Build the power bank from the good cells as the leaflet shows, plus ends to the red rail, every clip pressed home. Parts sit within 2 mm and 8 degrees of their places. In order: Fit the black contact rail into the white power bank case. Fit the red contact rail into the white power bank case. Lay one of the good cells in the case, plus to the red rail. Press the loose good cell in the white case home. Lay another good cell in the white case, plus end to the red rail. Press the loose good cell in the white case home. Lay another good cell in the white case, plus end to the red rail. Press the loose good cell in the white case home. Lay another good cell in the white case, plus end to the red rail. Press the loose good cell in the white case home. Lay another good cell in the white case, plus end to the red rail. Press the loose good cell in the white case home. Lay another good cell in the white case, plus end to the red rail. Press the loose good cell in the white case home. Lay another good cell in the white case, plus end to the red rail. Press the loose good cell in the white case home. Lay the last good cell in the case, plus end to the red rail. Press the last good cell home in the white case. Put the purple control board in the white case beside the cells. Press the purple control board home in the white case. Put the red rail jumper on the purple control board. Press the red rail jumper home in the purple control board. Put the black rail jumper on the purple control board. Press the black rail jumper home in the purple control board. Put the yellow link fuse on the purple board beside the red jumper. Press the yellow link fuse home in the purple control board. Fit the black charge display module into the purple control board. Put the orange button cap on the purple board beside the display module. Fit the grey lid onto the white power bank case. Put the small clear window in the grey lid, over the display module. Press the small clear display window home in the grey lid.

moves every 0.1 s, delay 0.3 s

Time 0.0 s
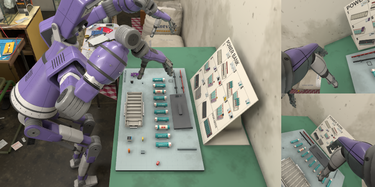C543 R513663455500600500594500534096t515488623i521606624m504606625r487607622e442659411 L528676555500600500406500466096t515512623i521394624m504394625r487393622e460660599

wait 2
Li501500500r500511501
Li502500500m501500500r500542494
Li502500500m502500500r502563467
Lr503550448
Lr502522457
Lr501502478
Lr500500492
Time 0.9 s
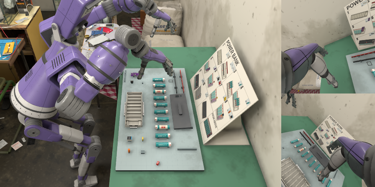C543 R513663455500600500594500534096t515488623i521606624m504606625r487607622e442659411 L528676555500600500406500466096t515512623i523395624m505394625r487424620e460660599

Lr500500496
Rm500498500 Lr500500498
Ri498500500m500481499r500489501
Ri496500500m500456485r500458494
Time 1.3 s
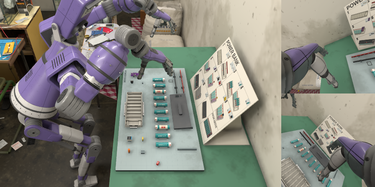C543 R513663455500600500594500534096t515488623i521606624m504606625r487607622e442659411 L528676555500600500406500466096t515512623i523394624m506394625r490460568e460660599

Ri495500500m502445462r502437467
Rm502460457r503450448
Ri498500500m502484470r502479458
Rm501496488r501497480
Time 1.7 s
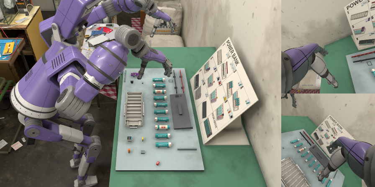C543 R513663455500600500594500534091t515488623i519605624m504583622r487589622e442659411 L528676555500600500406500466096t515512623i523394624m506394625r490460566e460660599

Rm500499494r500499493
Rm500500495r500500495
B499499499
B498495495
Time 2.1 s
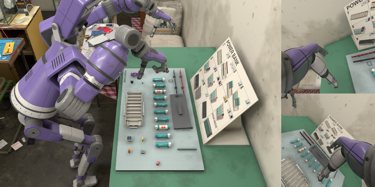C543 R513663455500600500594500534072t515488623i515605624m506544579r490540571e442659411 L528676555500600500406500466096t515512623i523394624m506394625r490460566e460660599

B496489490
B493483484
B490479480
B488475476
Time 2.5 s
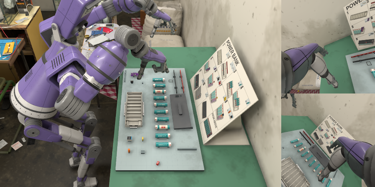C543 R512663454500600500594500533072t515488623i515606624m506544574r490540566e442659409 L528676554500600500406500466096t515512623i523394624m506394625r490460566e460660598

B487471473
B485468469
B484467467
B484465466
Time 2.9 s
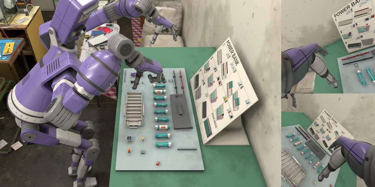C543 R507663437500600500596500528072t515488623i515606624m506544574r490540566e434659397 L529676536500600500404500472096t515512623i523394624m506394625r490460566e464660584

B484464466
B484464466
B484465466
B484467468
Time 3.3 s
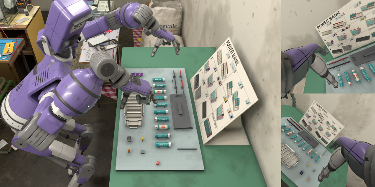C543 R497663410500600500598500518072t515488623i515606624m506544574r490540566e420659377 L528676506500600500402500481096t515512623i523394624m506394625r490460566e468660560

B486470471
B487473474
B490478478
B492482482
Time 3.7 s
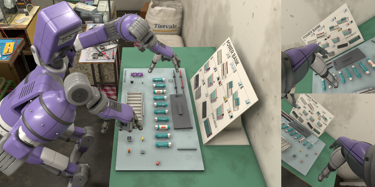C543 R485663385500600500600500509072t515488623i515606624m506544574r490540566e404659358 L525676478500600500400500490096t515512623i523394624m506394625r490460566e470660535

B494487488
B496492492
hold
hold
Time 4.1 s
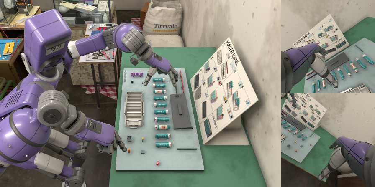C543 R472663365500600500600500501072t515488623i515606624m506544574r490540566e392659346 L519676454500600500400500498096t515512623i523394624m506394625r490460566e469660518

hold
hold
hold
hold
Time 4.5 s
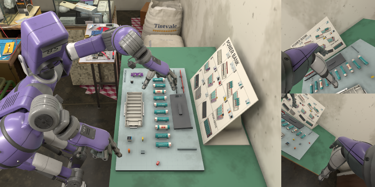C543 R470663362500600500600500500072t515488623i515606624m506544574r490540566e389659344 L518676451500600500400500500096t515512623i523394624m506394625r490460566e469660515

R500501500
R501505498502501500500
R502509495504503500500
R503514494505504500500e501513496
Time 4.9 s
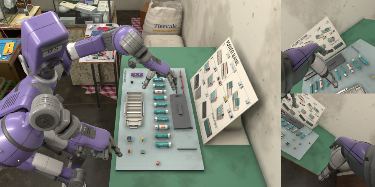C543 R470663362500600500600500500072t515488623i515606624m506544574r490540566e389659344 L518676451500600500400500500096t515512623i523394624m506394625r490460566e469660515

R504518495505504501500e501517495
R506521497506504501500e506519495
R510525500508504501500e510525494
R514528504508503502500e515525495
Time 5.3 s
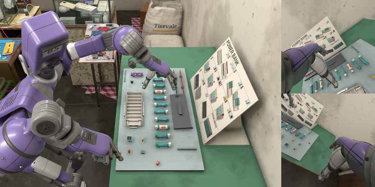C543 R471667360500600505600501496072t515488623i515606624m506544574r490540566e389663342 L518676451500600500400500500096t515512623i523394624m506394625r490460566e469660515

R518527510507502502500e520526495
R521526518506501502500e525525498
R524523526505500502500e530522500
R525520531503499502500e533517502 Le499499501
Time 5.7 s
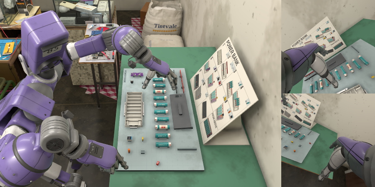C543 R474676360499599515600503491072t515488623i515606624m506544574r490540566e394673340 L518676451500600500400500500096t515512623i523394624m506394625r490460566e469660515

R526516537501498501500e536511504
R526510541499497501500e539505507
R524506542497496500500e537497509
R521502542495496499500e534493510
